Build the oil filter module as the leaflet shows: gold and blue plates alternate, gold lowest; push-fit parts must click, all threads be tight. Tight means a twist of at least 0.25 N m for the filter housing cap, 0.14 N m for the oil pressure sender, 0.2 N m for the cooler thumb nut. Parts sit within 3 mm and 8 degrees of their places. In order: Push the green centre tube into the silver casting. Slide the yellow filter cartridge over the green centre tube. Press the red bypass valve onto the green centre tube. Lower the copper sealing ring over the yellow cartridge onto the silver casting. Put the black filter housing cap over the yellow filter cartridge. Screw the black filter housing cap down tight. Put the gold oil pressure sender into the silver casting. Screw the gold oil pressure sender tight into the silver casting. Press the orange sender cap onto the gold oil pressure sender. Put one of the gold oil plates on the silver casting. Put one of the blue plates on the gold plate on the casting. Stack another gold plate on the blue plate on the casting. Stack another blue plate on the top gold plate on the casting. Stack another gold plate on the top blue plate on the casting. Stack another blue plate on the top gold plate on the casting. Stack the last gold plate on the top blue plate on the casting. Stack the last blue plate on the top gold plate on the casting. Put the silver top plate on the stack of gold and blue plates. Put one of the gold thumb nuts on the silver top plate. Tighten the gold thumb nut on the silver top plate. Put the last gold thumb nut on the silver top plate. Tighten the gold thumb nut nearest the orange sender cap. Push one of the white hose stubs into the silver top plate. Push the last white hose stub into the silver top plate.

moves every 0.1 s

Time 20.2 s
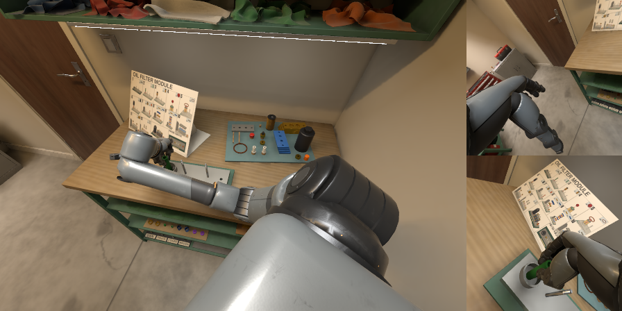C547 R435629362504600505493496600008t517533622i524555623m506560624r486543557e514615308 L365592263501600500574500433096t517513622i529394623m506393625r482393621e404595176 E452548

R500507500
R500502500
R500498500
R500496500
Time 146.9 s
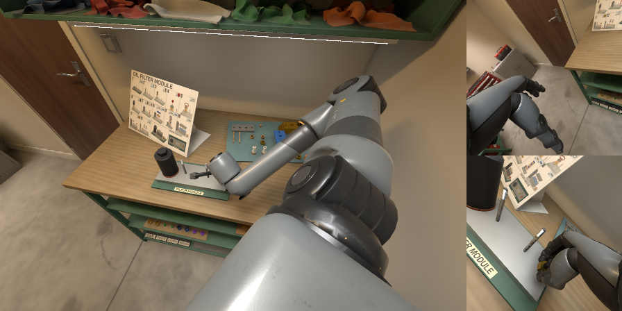C548 R489643352499600500495500600016t514530623i525561624m506563624r487540563e569555341 L365592263501600500574499433096t517513622i529394623m506393625r482393621e404595176 E452548

R500502502500552499500t507531488i499487495m500484493r500500497
R500502501500552499500t506527490i499489496m500487494r500500497
R500502501500551499500t505520494i499493498m500491496e471533503
R500502501500548499500t504516495i500495498m500492497r500501497
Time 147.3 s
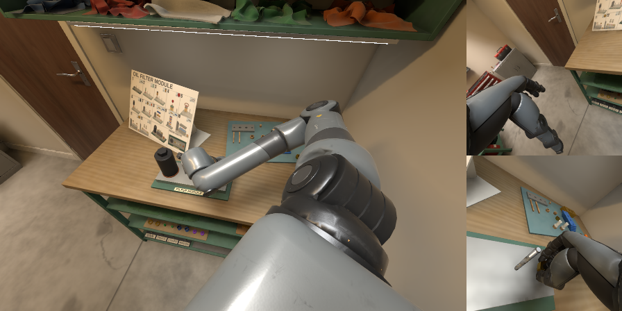C548 R490643352499600500572501569016t515529623i525561624m506562624r487540559e558570343 L365592263501600500574499433096t517513622i529394623m506393625r482393621e404595176 E452548

R499501500500531499500
hold
Rt504520494i499491497m500488495r500501499
Rt504525491i499488496m500486494
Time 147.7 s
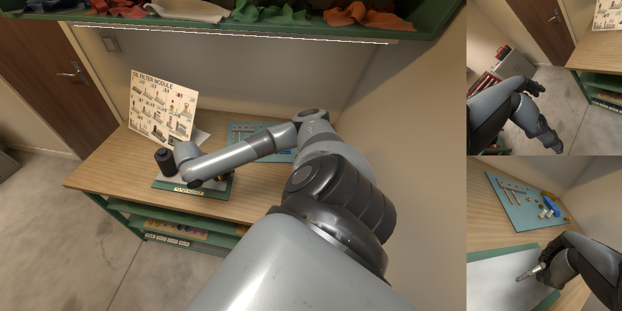C548 R490643352500600500588500547017t516529623i525562624m506563624r487542557e554575343 L365592263501600500574499433096t517513622i529394623m506393625r482393621e404595175 E452548

Rt503520494i499491497m500489495
R500501500500499500500t501507498i500497499m500496498
R500501500500498500500t500499500i500501500m500501500r500499501
R500501500500497500500t500498500i500502500m500501500
